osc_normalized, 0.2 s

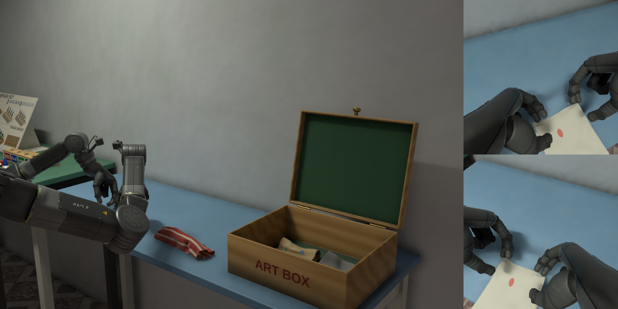R 549 -41 62, -39 44 -81, 91 6 -40, 28, tips 15 26 124, 24 68 125, 6 68 125, -10 40 66, -21 39 60. L 549 51 61, -39 -44 -81, -91 7 40, 26, tips 15 -27 124, 24 -67 125, 6 -67 125, -10 -40 66, -22 -39 60. Base. Camera -374 -1277 615, 74 62 -25, 64 -77 -1

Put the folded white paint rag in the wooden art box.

[-0.031, -0.002, 0.112, 0.000, 0.000, 0.000, 0.20, 0.000, -0.027, 0.000, 0.000, 0.028, 0.000, 0.000, 0.027, 0.000, 0.000, 0.000, 0.000, 0.000, 0.000, 0.000, -0.034, 0.005, 0.111, 0.000, 0.000, 0.000, 0.22, 0.000, 0.035, -0.001, 0.000, -0.035, -0.001, 0.000, -0.033, -0.001, 0.000, 0.000, 0.000, 0.000, 0.000, 0.000, 0.000, 0.000, 0.000]
